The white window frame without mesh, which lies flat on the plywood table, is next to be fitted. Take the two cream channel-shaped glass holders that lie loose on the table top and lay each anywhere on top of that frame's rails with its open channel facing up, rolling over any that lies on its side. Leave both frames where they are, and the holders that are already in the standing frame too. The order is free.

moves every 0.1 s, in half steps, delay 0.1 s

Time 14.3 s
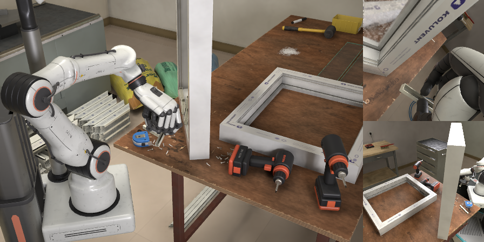C532 R479712558495598483593498463000t524550655i526579657m509564589r485561579l469559572e400627489

R554542442479488519500
R558536449486480519500
R558530457493474515500
R558524464497468510500
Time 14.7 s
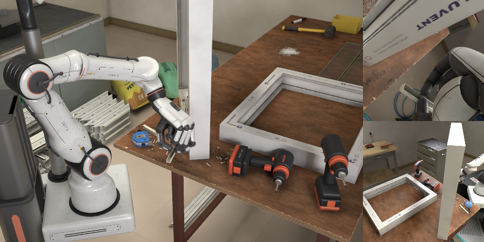C532 R489720545481593468595508468000t524550655i526579657m509564589r485561579l469559572e398623503

R556520468500464506500
R555512473503464503500
R555506478506464500500
R559498481509464497500
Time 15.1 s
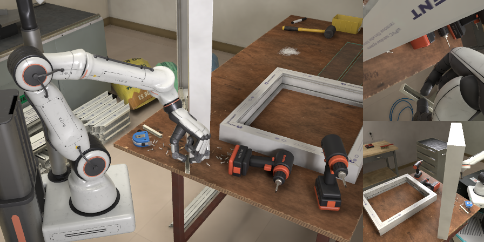C532 R501725538482591464598517493000t524550655i526579657m509564589r485561579l469559572e396621512

R560492483508464494500
R562482488509466490500
R563474493510468488500
R566464496511470487500
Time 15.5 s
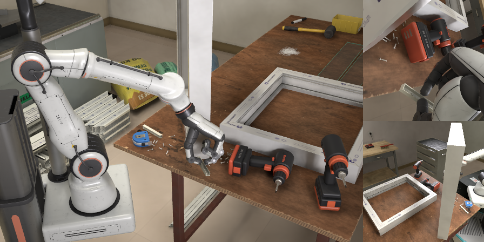C532 R514724535492594467597515520000t524550655i526579657m509564589r485561579l469559572e395621518

R569458501511474485500
R572454506512476483500
R576452512514478483500
R579454517513478485500
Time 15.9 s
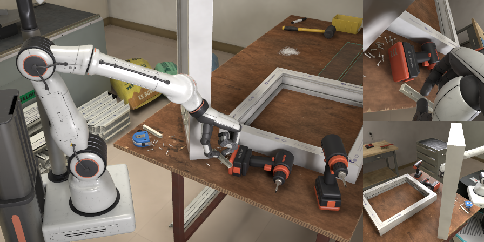C532 R530715536507596474591504540000t524550655i526579657m509564589r485561579l469559572e399619523

R584456520511478487500
R588466526508478488500
R593478532507478490500
R594490534506478494500
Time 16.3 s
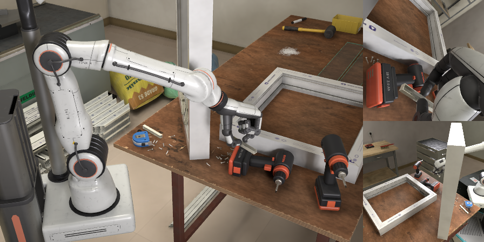C532 R548706541519597484583493555000t524550655i526579657m509564589r485561579l469559572e412617525

R594500540503478497500
R592510546500476500500
R587516551499478504500
R582516551496480505500
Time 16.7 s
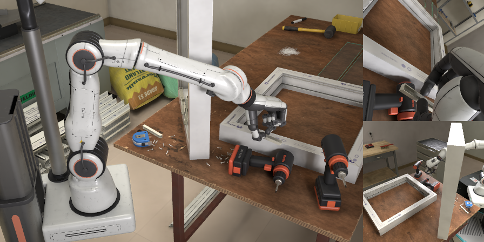C532 R568706550522597489573492568000t524550655i526579657m509564589r485561579l469559572e434618526

R578518552492482506500
R574522551488484505500
R570526550486486504500
R560532542486490504500
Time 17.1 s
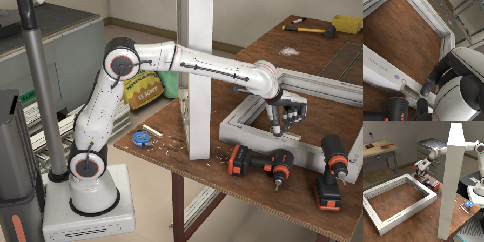C532 R585710561517597485563501577000t524550655i526579657m509564589r485561579l469559572e457624530

R546544534489494503500
R531548522491496501500
R514540509
R504524501
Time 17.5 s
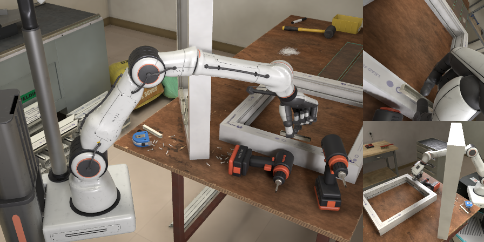C532 R596719568514596477559511580000t524550655i526579657m509564589r485561579l469559572e472633535

R498510499
hold
R499500497501500498500
hold
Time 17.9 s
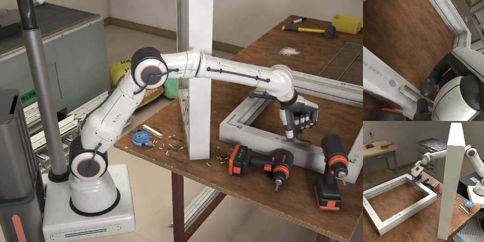C532 R596722568515596476559511580000t524550655i526579657m509564589r485561579l469559572e472634535

hold
R498500499
R496502499
R494506498
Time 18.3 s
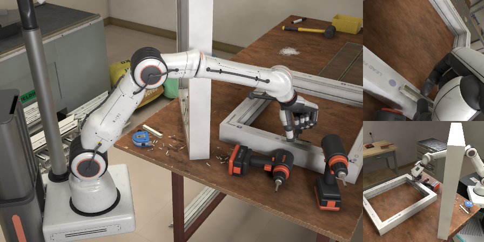C532 R597722568515596476559510580000t524550655i526579657m509564589r485561579l469559572e472634535

R497508497
R499506497
R499508497
R498508499
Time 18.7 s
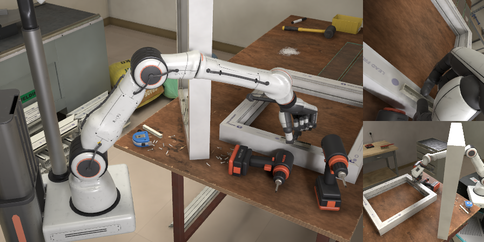C532 R596724568515596477559510580000t524550655i526579657m509564589r485561579l469559572e472634535

R498508499
R498498499
hold
hold
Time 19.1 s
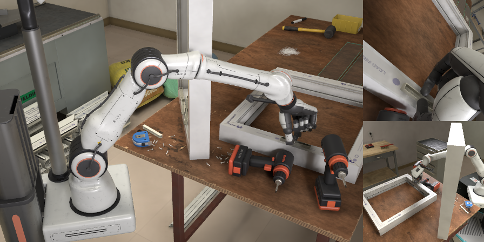C532 R596725568515596477559510580000t524550655i526579657m509564589r485561579l469559572e473634535

hold
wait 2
Rt501505498i500497499
Rt500502499i500499499
Rt500499500i500501500
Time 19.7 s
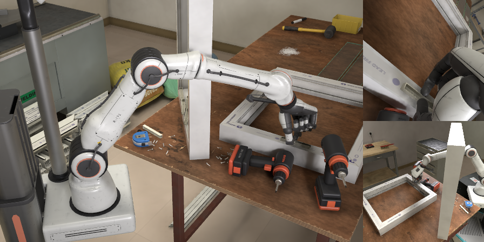C532 R596725568515596477559510580000t524550655i526579657m509564589r485561579l469559572e473634535

Rt500498500
Rt500497500i500502500
Rt500494500i499508500m500499506r500497504l501497503
Rt500496500i499508500m500499508r500498504l500498504
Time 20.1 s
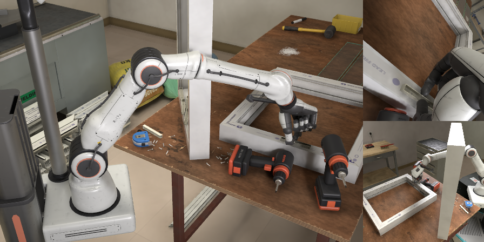C532 R596725568515596477559510580003t524547655i526581657m509564589r485561580l469559572e473634535

Rt500498500i499506500m500499508r500497509l501497508
Rm499500508r500500506l501500505
Rm499499508r500499504l501500503
Rt500501500m500499505r500500503l501500502
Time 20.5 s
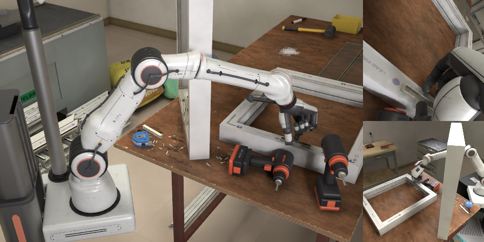C532 R596725568515596477559510580010t524544655i525588657m509562600r486558588l469556580e473634535

Rm500500503r500500503l500500502
Rm500500502r500500503l500500502
Rr500500503l501500502
Rr500499502
Rr500499502l501499502
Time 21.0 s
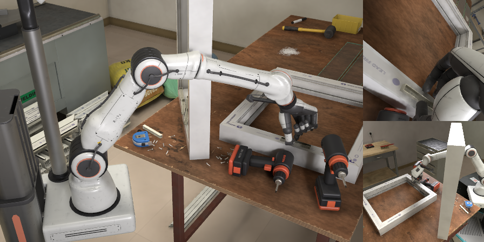C532 R596725568515596477559510580008t524545655i525589657m509561605r486558593l470556583e473634535

hold
R496498499
R494498498
hold
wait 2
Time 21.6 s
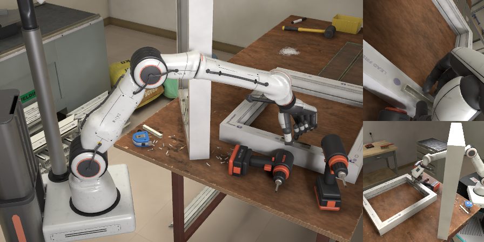C532 R596725568515596477559510580008t524545655i525589657m509561605r486557594l470555585e472633535

R498486499t500495500i499505500
R495470496
R480454490504500499500
R465448478511502497500t500498500
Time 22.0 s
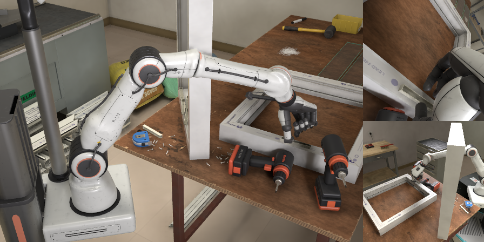C532 R595721567515596477559510580015t524541655i524593657m509561605r486557594l470555585e471633535

R447456468514504494500
R435466460517508493500
R428474456517510493500
R426478456514512494500
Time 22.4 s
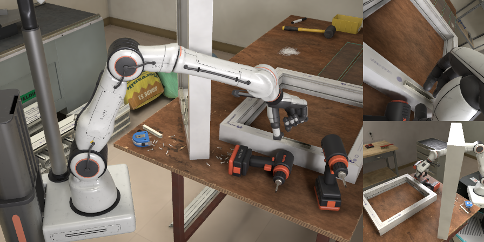C532 R583712561520597487562497578017t524539655i524594657m509561605r486557594l470555585e457624530

R420482456512514495500
R415482456510516495500
R412486461507518498500
R408492465504520501500
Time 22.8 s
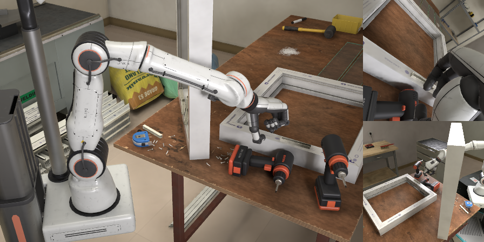C532 R566708552525597494570486570017t524539655i524594657m509561605r486557594l470555585e435618526

R405502470501520504500
R401512475498520508500
R408524479493518510500
R415532483491518514500
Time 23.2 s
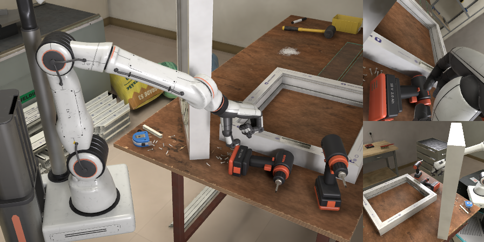C532 R544710546522597491580487558017t524539655i524594657m509561605r486557594l470555585e412617525

R423538486490518518500
R431540486488518517500
R436538490487520515500
R439534493487522515500
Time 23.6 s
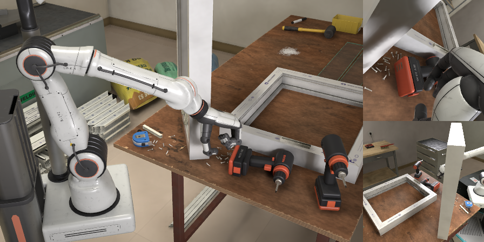C532 R527719543510598482589500547017t524539655i524594657m509561605r486557594l470555585e398620523

R443532494489524515500
R447528496489526515500
R449522496489528513500
R451516495488532511500
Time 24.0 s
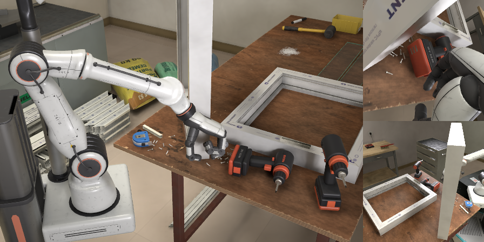C532 R513725542496597475595512529017t524539655i524594657m509561605r486557594l470555585e394621519

R453510496488534511500
R456504499489534507500
R458500499491534503500
R462494501491534501500
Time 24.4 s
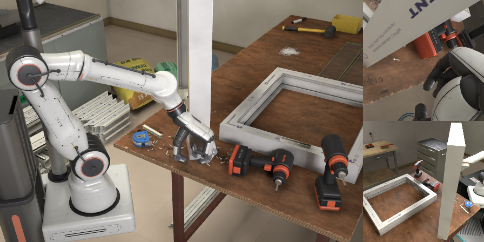C532 R502727541484594471598518502017t524539655i524594657m509561605r486557594l470555585e393622513

R465488506492536499500
R465484510493536496500
R466480514495534490500
R464476520497532489500
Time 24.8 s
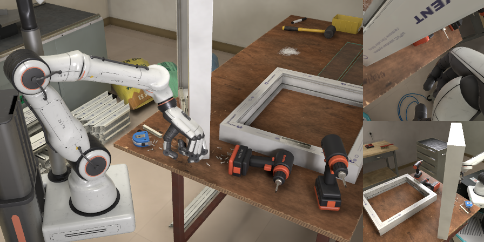C532 R494725542480594471596513476017t524539655i524594657m509561605r486557594l470555585e395622508

R463472532502530486500
R462470540507526483500
R459466550512522481500
R458466560519516481500
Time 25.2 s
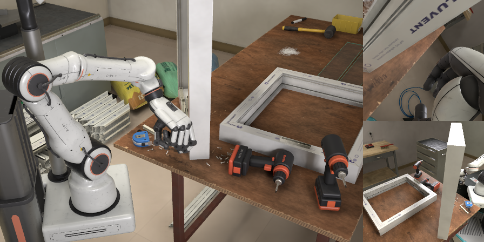C532 R485719549488597478590502456017t524539655i524594657m509561605r486557594l470555585e398624500

R459468569523508482500
R460472573526502485500
R462478580527494488500
R466484586526488490500
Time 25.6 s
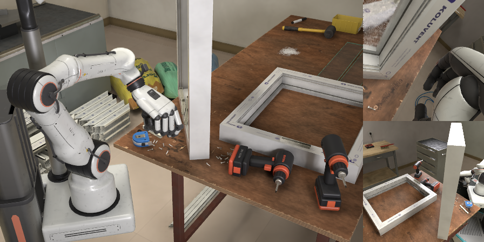C532 R477713566502600495587496452017t524539655i524594657m509561605r486557594l470555585e404626489

R475494591522482490500
R482506595519476493500
R489520595512472495500
R491532594505468497500
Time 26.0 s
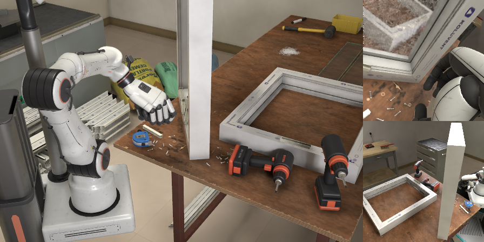C532 R473713586509599509593494465017t524539655i524594657m509561605r486557594l470555585e413625488

R489542589500466500500
R485546579497466503500
R485550569492468504500
R483554562490470505500
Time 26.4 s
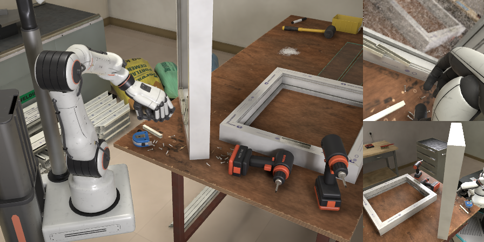C532 R470723603506600507599494488017t524539655i524594657m509561605r486557594l470555585e417620503

R485560548490474505500
R490558532492480504500
R495546517
R500530506502496501500
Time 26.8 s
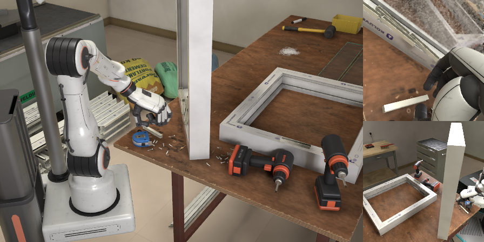C532 R467737612502600499600498505017t524539655i524594657m509561605r486557594l470555585e420617518

R502514501
R500504500
hold
hold
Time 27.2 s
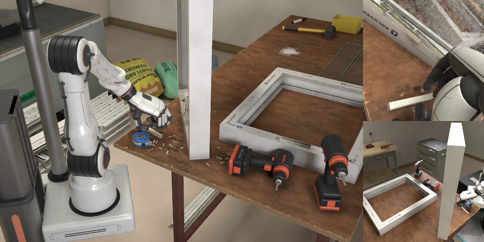C532 R467740612502600500600498506017t524539655i524594657m509561605r486557594l470555585e420617521

hold
hold
R503498499
hold
R503500497
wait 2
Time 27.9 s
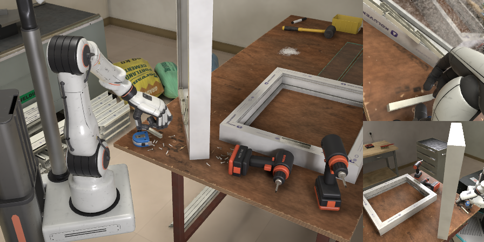C532 R467740612502600500600498506017t524539655i524594657m509561605r486557594l470555585e420617521

hold
R501500498
R499504497
R499508497
R499510497
R501510498
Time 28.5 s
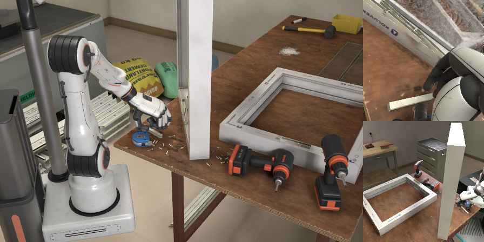C532 R467741612502600500600498506017t524539655i524594657m509561605r486557594l470555585e421617522

R501510498
R501508498
R501508498
R501508498
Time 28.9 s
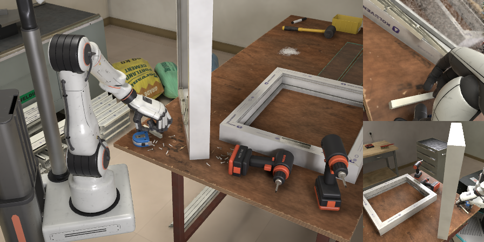C532 R467743612502600500600498506017t524539655i524594657m509561605r486557594l470555585e421617524

R501508498
R501508498
R501510498
R501510498
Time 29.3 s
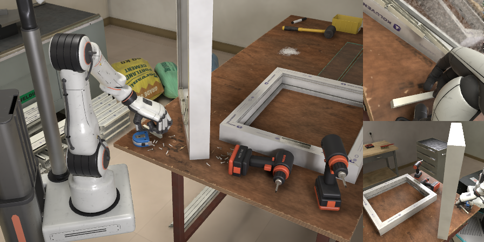C532 R467745612502600500600498506017t524539655i524594657m509561605r486557594l470555585e421617525

R501498498
hold
hold
hold
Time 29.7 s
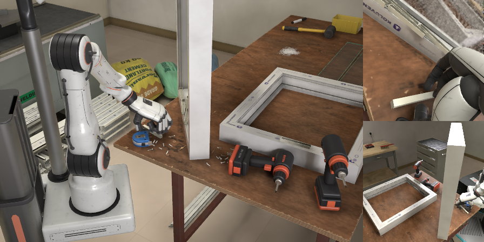C532 R467745612502600500600498506017t524539654i524594657m509561605r486557594l470555585e421617525

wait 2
R500498500
R503496503
R515486513
R525476521499498502500
R515474517501490503500
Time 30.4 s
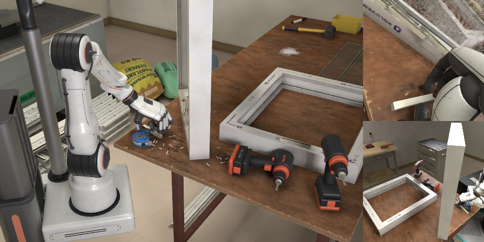C532 R468744614502600500600498506017t524539655i524594657m509561605r486557594l470555585e421617526

R501478509503482505500
R492480504502474507500
R492484504502470507500
R492488506502466507500
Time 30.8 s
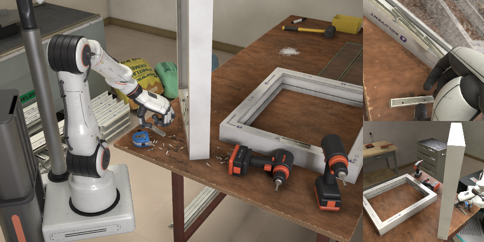C532 R469739617498600501598502519017t524539655i524594657m509561605r486557594l470555585e420617522

R491494508501464509500
R489498507503464511500
R489500507503466511500
R491500508503466509500
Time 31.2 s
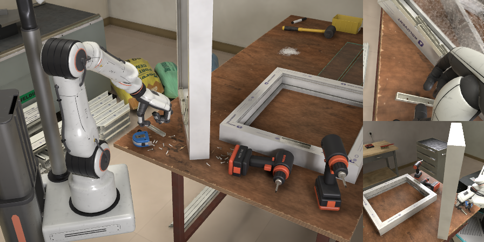C532 R467738619491600500589509545017t524539655i524594657m509561605r486557594l470555585e418617516

R493500508504468508500
R494502505504474508500
R495502503502480507500
R497500501501488504500
